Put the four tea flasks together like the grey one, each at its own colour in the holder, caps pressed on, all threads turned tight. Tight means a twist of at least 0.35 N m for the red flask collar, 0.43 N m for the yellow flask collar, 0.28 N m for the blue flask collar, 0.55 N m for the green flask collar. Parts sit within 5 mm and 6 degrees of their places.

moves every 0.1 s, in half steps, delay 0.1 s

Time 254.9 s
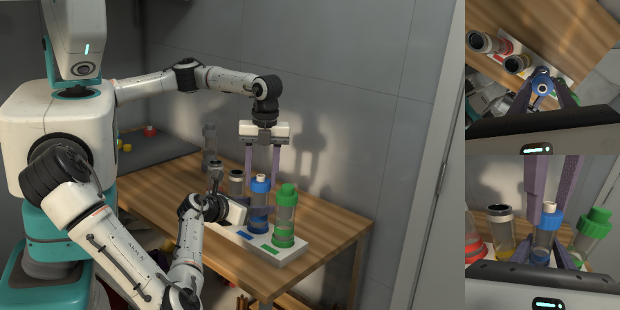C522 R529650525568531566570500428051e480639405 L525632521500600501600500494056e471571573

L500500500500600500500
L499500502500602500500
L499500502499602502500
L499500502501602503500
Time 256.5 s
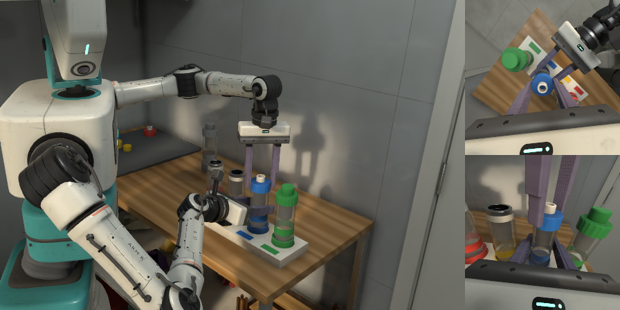C522 R529650525568530566570500428051e480639405 L525633521500600498400500498056e472576574

L499500502502602501500
L500500500502598501500
L500500500503574499500
L500500500503548499500
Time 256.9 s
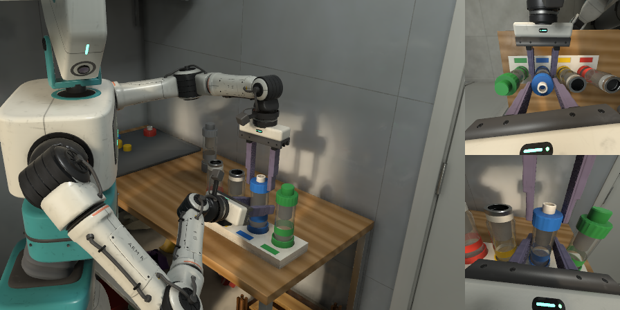C522 R529650525568530566570500428051e480639405 L525633521500600499424501565056e472577573

L499500502502534501500
L499500502502532501500
L499500502500532500500
L499500502501532498500
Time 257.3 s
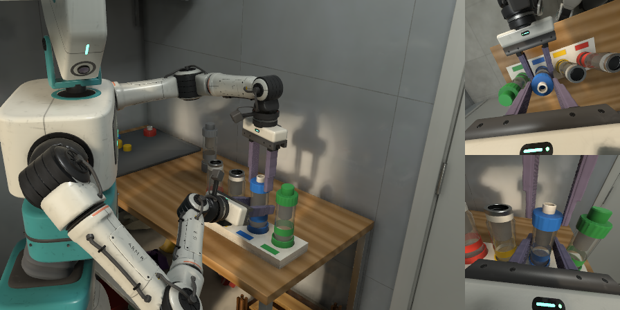C522 R529650525568530566570500428051e480639405 L525633521499600499445501583056e472577573

L499500502503532499500
L500500500502532501500
L500500500502532501500
L499500502502532501500
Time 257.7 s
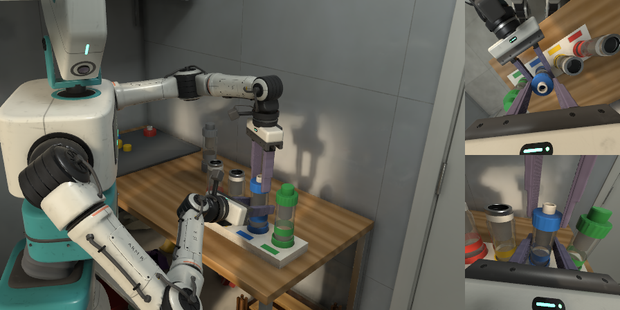C522 R529650525568530566570500428051e480639405 L525633521499600499467501594056e472577573

L499500502500532500500
L499500502500532500500
L499500502503534499500
L499500502503534499500
